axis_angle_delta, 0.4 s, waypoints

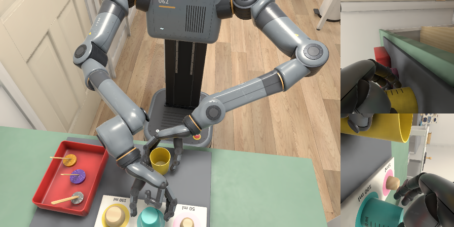R 786 16 77, 80 8 -59, -10 99 -1, 68, tips 17 4 124, 27 89 125, 6 89 125, -13 41 61. L 625 11 37, 80 -14 -58, 17 99 -1, 57, tips 17 -8 124, 27 -83 125, 6 -80 125, -16 -82 121. Camera 976 98 752, -60 -10 -79, -17 99 0

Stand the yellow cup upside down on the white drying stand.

right position: -3.0 -0.1 5.1; rotation: 0.50 0.79 -0.35 19.2; gripper: 7.4; thumb: 0.0 -0.4 0.0; index: 0.0 0.3 0.0; middle: 0.0 0.3 0.0; ring: 0.0 -0.1 0.5
left position: 0.1 0.2 0.6; rotation: -0.41 -0.89 0.21 0.1; gripper: 4.5; thumb: 0.0 -0.4 0.0; index: -0.1 0.8 0.0; middle: 0.0 0.6 0.0; ring: 0.0 0.8 0.0
